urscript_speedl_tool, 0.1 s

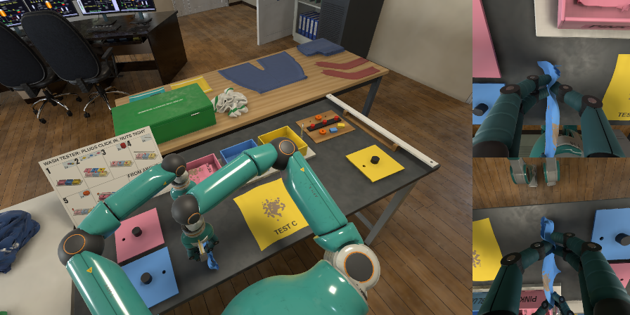R -160 719 309, 0 100 -1, -91 0 -41, 0, tips 0 -6 143, 12 7 145, -12 7 145. L -229 741 481, 0 100 0, 92 0 38, 0, tips 0 6 143, 12 -8 145, -12 -8 145. Base. Camera 850, -6 71 70, 100 9 0

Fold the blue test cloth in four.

speedl(in_tool([-0.001, 0.005, -0.032, 0.00, 0.00, -0.06]), a=5) # right
rq_move(255) # right
set_thumb([0.000, 0.000, 0.000]) # right
set_index([0.000, 0.000, 0.000]) # right
set_middle([0.000, 0.000, 0.000]) # right
speedl(in_tool([0.013, -0.030, -0.079, 0.01, 0.00, -0.12]), a=5) # left
rq_move(255) # left
set_thumb([0.000, 0.000, 0.000]) # left
set_index([0.000, 0.000, 0.000]) # left
set_middle([0.000, 0.000, 0.000]) # left
set_base([0.000, 0.000, 0.00])
